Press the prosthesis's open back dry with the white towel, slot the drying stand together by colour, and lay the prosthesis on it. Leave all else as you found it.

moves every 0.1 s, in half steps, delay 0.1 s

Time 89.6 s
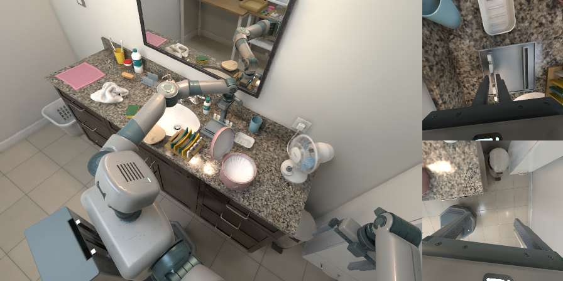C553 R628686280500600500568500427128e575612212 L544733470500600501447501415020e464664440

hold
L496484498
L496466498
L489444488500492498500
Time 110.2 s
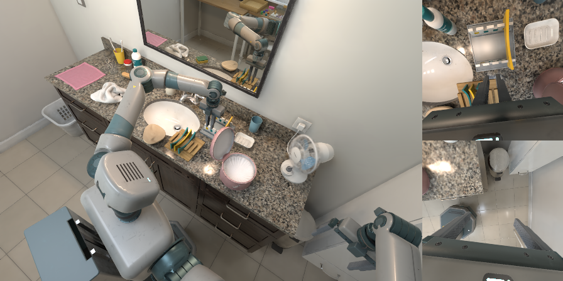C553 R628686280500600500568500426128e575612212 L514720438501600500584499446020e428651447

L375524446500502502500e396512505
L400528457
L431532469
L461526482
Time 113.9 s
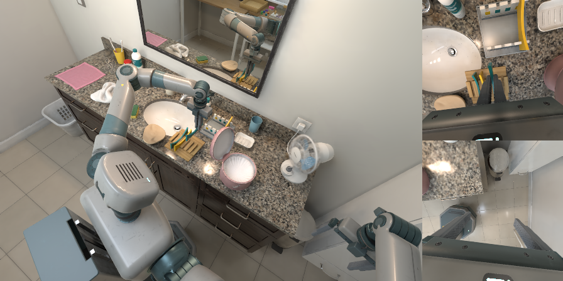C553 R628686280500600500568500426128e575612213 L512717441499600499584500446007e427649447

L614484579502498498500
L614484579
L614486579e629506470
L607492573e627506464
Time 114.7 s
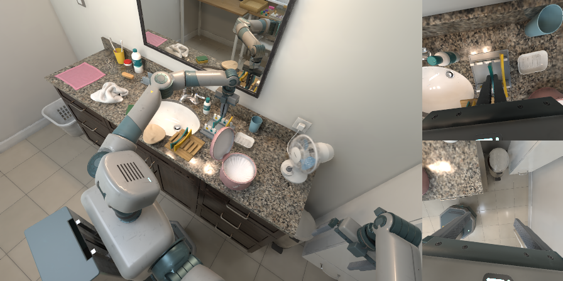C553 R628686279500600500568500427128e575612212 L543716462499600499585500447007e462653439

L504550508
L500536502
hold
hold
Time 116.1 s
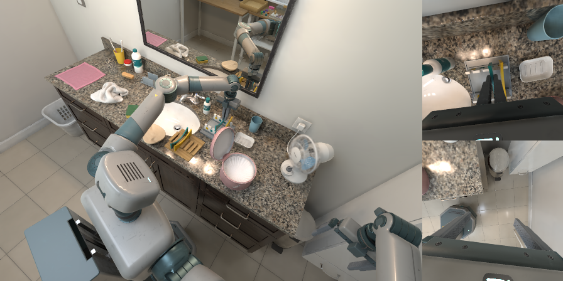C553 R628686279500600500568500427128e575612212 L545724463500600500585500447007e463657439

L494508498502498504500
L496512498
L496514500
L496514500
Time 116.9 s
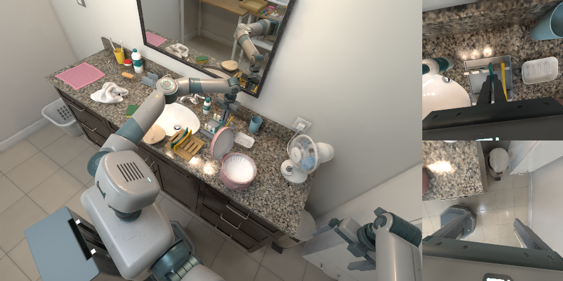C553 R628686279500600500568500427128e575612212 L545729463498600501585502448007e463659439

L498514500
L496514498
L496514498
L496514500
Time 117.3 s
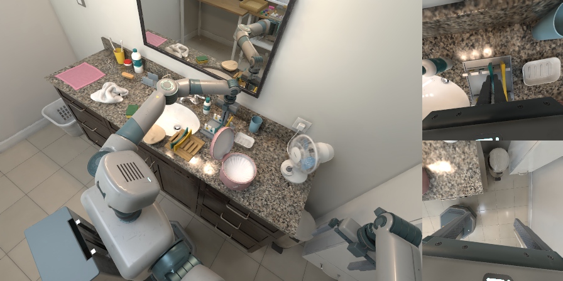C553 R628686279500600500568500427128e575612212 L545731463498600501585502448007e463660440

L496512500
hold
hold
hold
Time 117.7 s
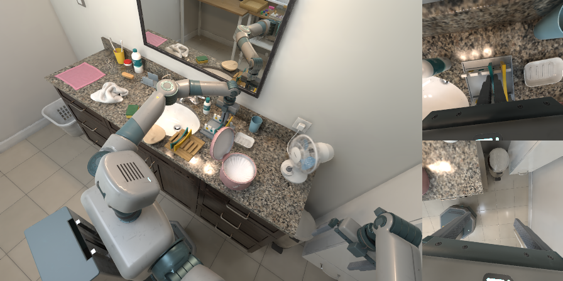C553 R628686279500600500568500426128e575612212 L545733463498600501585502448007e463661440

hold
L498500500500500500513
hold
hold
hold
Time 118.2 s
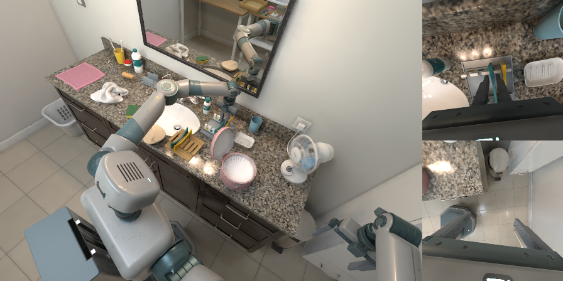C553 R628686280500600500568500427128e575612212 L545733463498600501585502448020e463661440

L496494498
L496478498e508488496
L496456498e506478494
L498428500e507462488
L492410496
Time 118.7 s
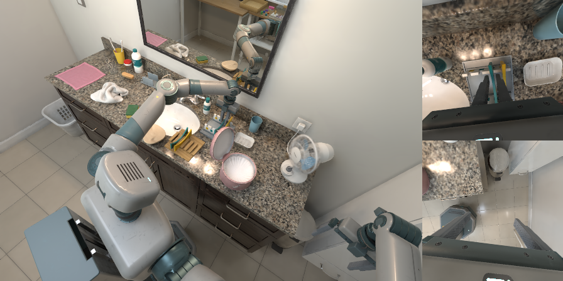C553 R628686280500600500568500427128e575612212 L545728463498600501585502448020e463658439

L467412481
L436430463
L407458444
L387480433e379478532
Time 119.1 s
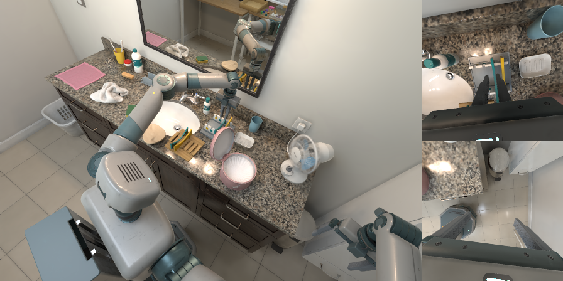C553 R628686279499600500568500427128e575612212 L539716460498600501585502448020e454651441

L376496426498502498500e373486530
L374500424e373490524
L374504422
L372504422
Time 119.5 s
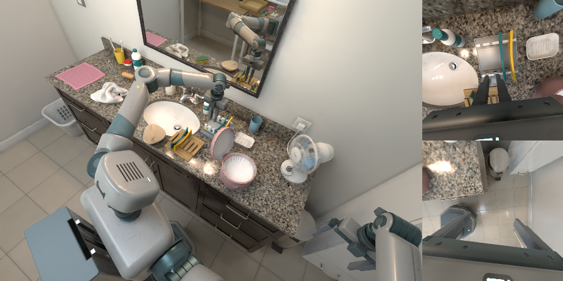C553 R628686279500600500568500426128e575612212 L518715447500600502585501447020e433648446

L372504422498502500500
L372502422e388508503
L372502422e390506497
L378506423
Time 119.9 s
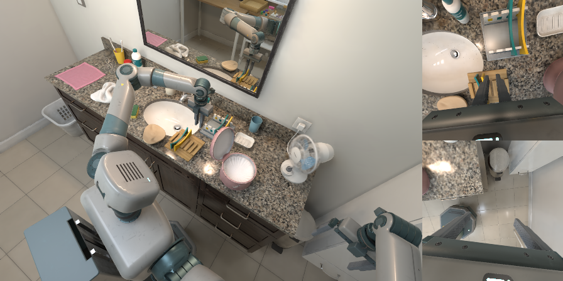C553 R628686280500600500568500426128e575612212 L498716435501600502584501446020e414649447

L401526436496500500500
L428546455
L457558474
L479556487
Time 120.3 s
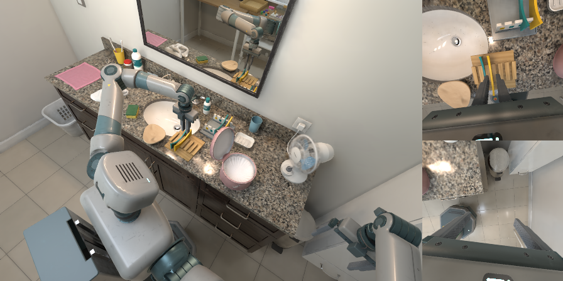C553 R628686280500600500568500426128e575612213 L485721427501600501584500446020e402653446

L492540494
hold
hold
hold
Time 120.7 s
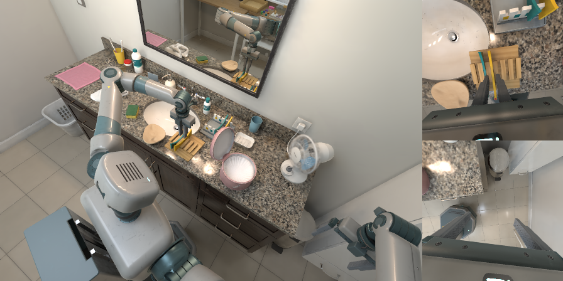C553 R628686280500600500568500427128e575612213 L484726426500600500584500446020e401656447

hold
hold
L498512500500502500500
L498528500
L498548500
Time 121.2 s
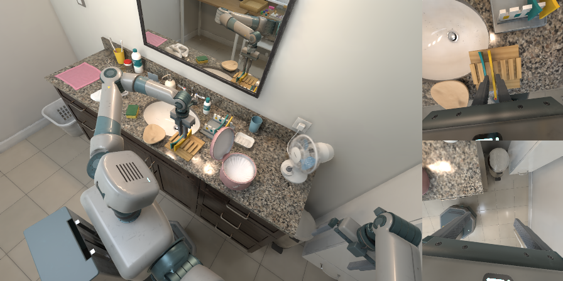C553 R628686280500600500568500427128e575612213 L484727427500600500584500446020e401657447

L498560500500502500500e508522506
L498560500e508522506
L498552498e510516504
L498534498500500500500e506514504
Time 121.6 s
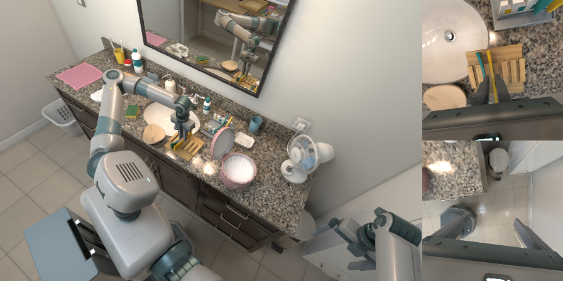C553 R628686280500600500568500427128e575612213 L484738427500600500584500445020e402660448

hold
hold
L498500498500500500480
hold
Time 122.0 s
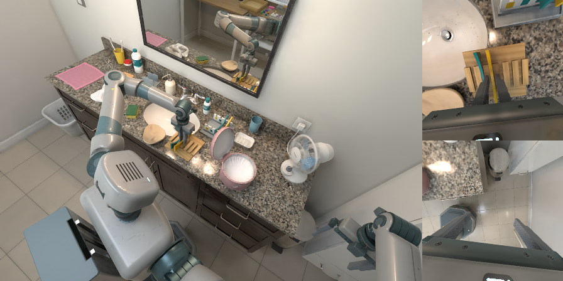C553 R628686280500600500568500427128e575612213 L484740427500600500584500445019e403661448

hold
hold
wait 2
L500486500
L500470500
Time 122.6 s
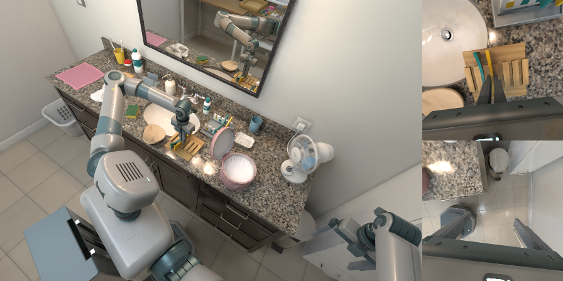C553 R628686280500600500568500427128e575612213 L484740426500600500584500445007e403661448

L500442500
L500420500
L508400508
L523394521e518452493
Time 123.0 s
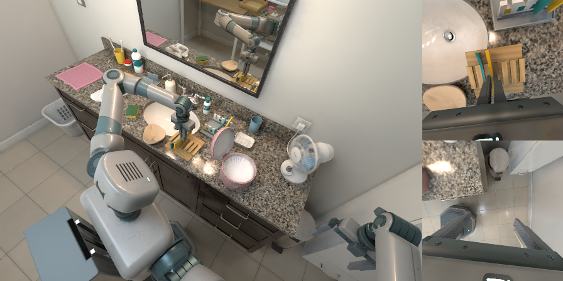C553 R628686280500600500568500426128e575612213 L485729427500600500584500445007e402657447

L548416544e544456496
L573444567e566468501
L590468582502498500500e584478502
L598478588
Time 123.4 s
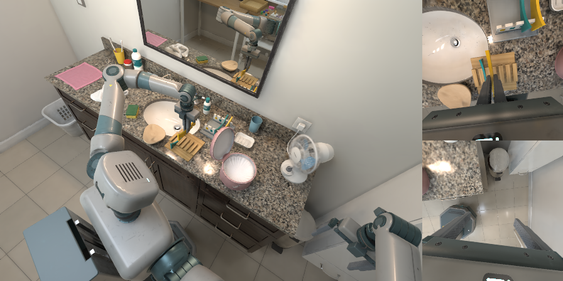C553 R628686279500600500568500426128e575612213 L493718434500600499584500445007e411651447

L600482590
L600482592
L600482592502498498500
L600484592e610494489
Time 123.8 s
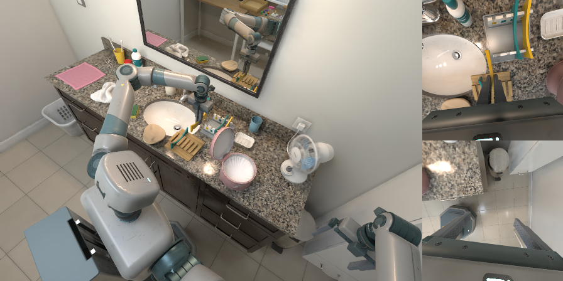C553 R628686280500600500568500427128e575612213 L509715448499600499584500446007e426650447

L592494584
L581504574
L556526553
L534544533
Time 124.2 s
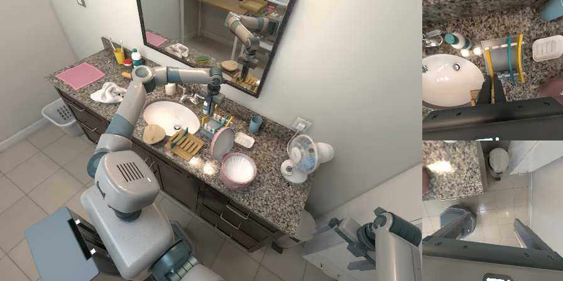C553 R628686280500600500568500427128e575612212 L524714461499600499584500446007e442650445

L513552517
L502550508
L498534502
hold
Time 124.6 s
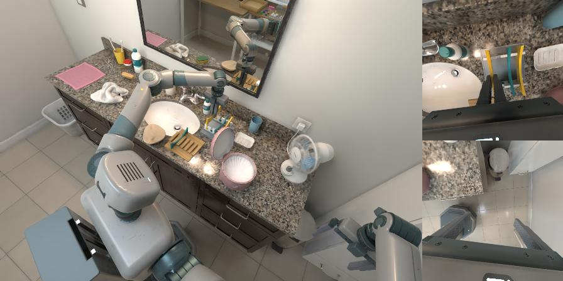C553 R628686280500600500568500427128e575612212 L527723464500600500584500446007e444655445

hold
hold
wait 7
L498500498
L496504498500498500500
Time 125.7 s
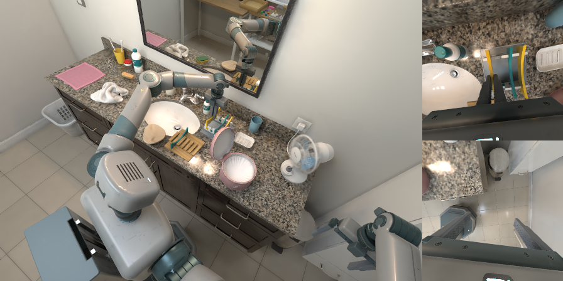C553 R628686280500600500568500427128e575612212 L527724464500600500584500446007e444655445

L494510498
L494512500
L494514500
L496514498
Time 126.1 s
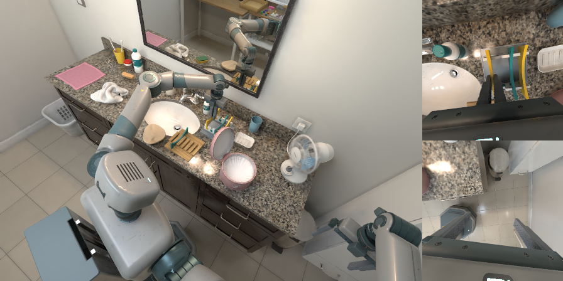C553 R628686280500600500568500427128e575612212 L527726464500600500585500447007e443656446

L498514498
L498514498
L498512500
L498512500
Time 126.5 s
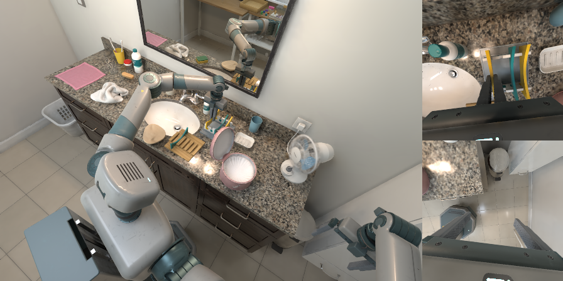C553 R628686280500600500568500427128e575612212 L527729464500600500585500447007e443658446

L498512500
L498514498e508504500
L498514498e508504500
L498514498e508504500
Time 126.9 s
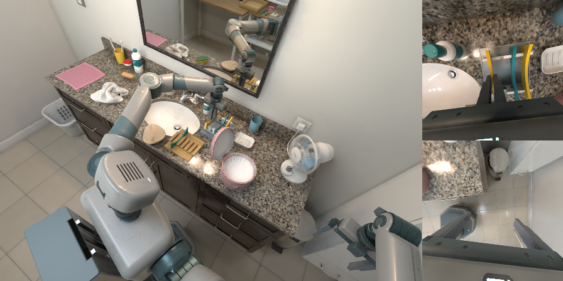C553 R628686280500600500568500427128e575612212 L527731464500600500585500447007e443658446

L498510498
hold
hold
hold
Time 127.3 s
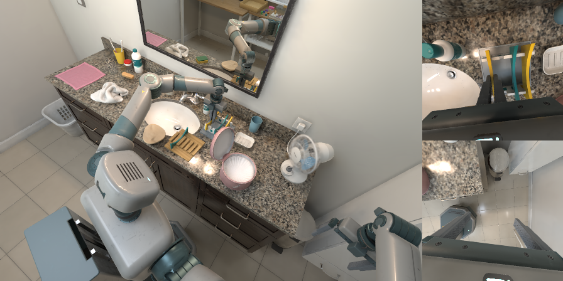C553 R628686280500600500568500427128e575612212 L527732464500600500585500447007e443658446

hold
L498500500500500500513
hold
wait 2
L496496500
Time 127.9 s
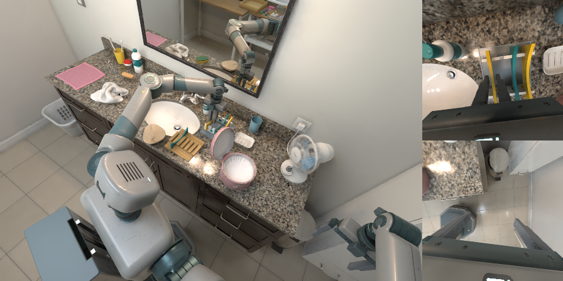C553 R628686280500600500568500427128e575612212 L527733464500600500585500447020e444659446

L496480500
L496458500
L498428498
L492406494
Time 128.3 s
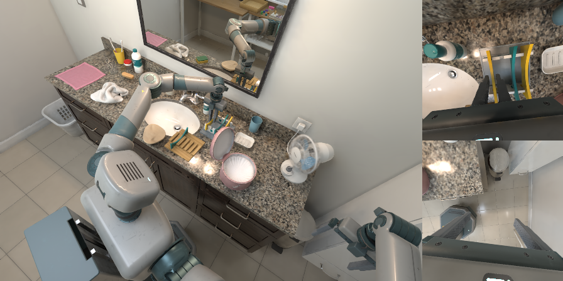C553 R628686280500600500568500427128e575612212 L527727464500600500585500447020e443656446

L467410477e472456495
L432434457e434462503
L399464439500502500500
L381484427
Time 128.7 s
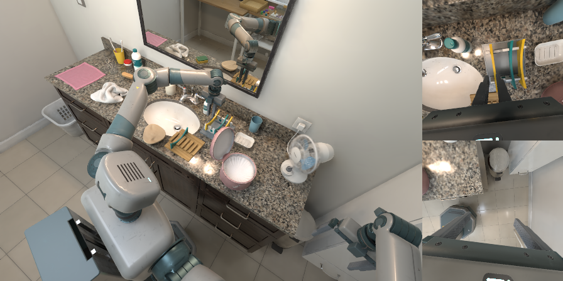C553 R628686279500600500568500427128e575612212 L516715458500600501585500447020e434650446

L372496424
L370500420498502500497e374504502
L370502420498502500497
L374506420498502502497
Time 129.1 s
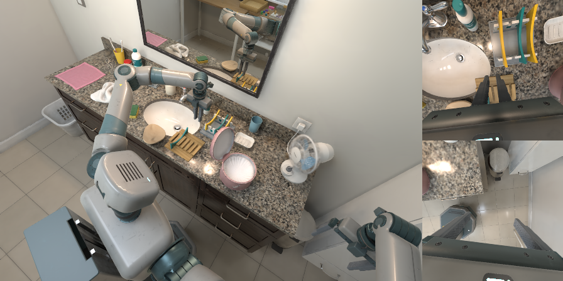C553 R628686280500600500568500426128e575612212 L496715446501600501584500446020e413650447

L393522431
L420542448
L451556468
L475560483498500500500
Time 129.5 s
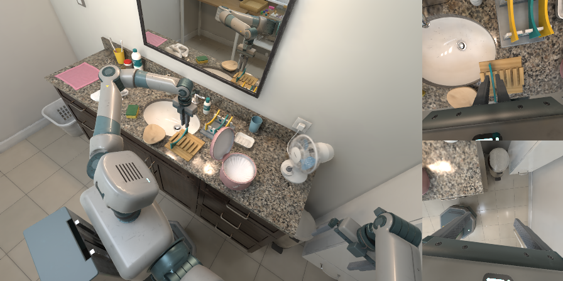C553 R628686279500600500568500426128e575612213 L484721438500600501584500446017e400655446

L490544492
hold
hold
hold
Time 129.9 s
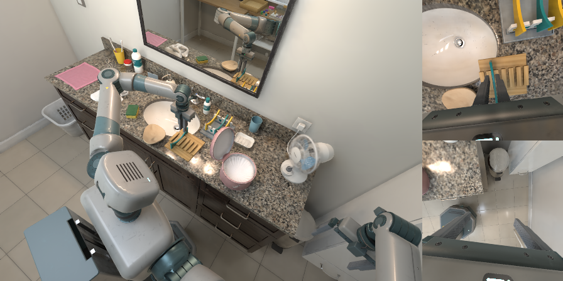C553 R628686280500600500568500427128e575612213 L483726437500600500584500446017e398657447

hold
hold
L498514500
L496530500e504506502
L496550498
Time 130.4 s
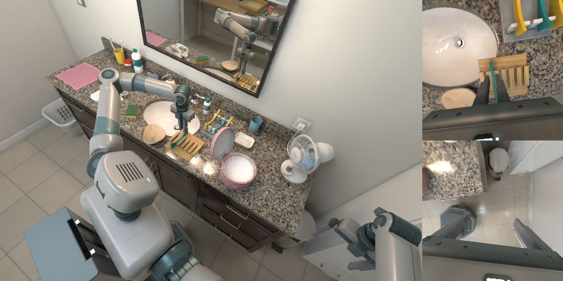C553 R628686280500600500568500427128e575612213 L483729437500600500584500446017e398658447

L496562498
L498562498
L498554500
L498536500
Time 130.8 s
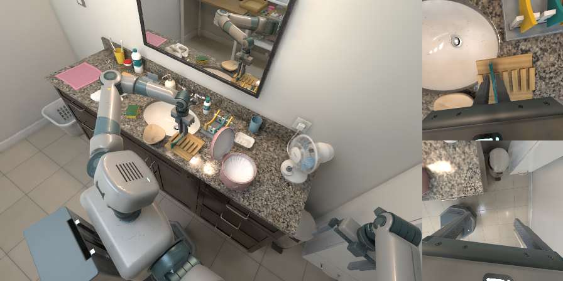C553 R628686280500600500568500426128e575612213 L483738437500600500584500446017e399662447

hold
hold
L500500498500500500483
hold
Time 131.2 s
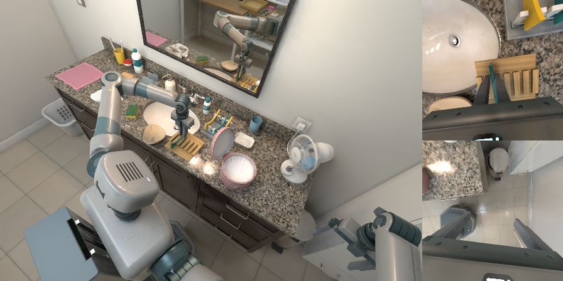C553 R628686280500600500568500427128e575612213 L483740437500600500584500446007e399663448

hold
hold
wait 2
L506498494
L512496489
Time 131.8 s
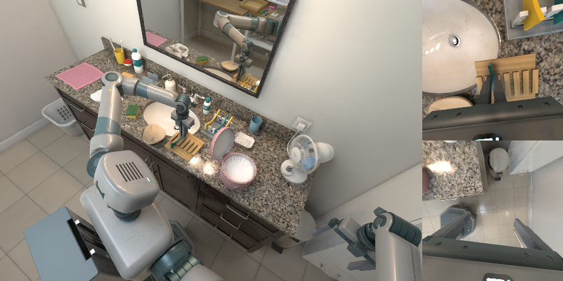C553 R628686280500600500568500427128e575612213 L483740437500600500584500446007e399663448

L521496483
L531496479
L541498472
L547498468e558486505
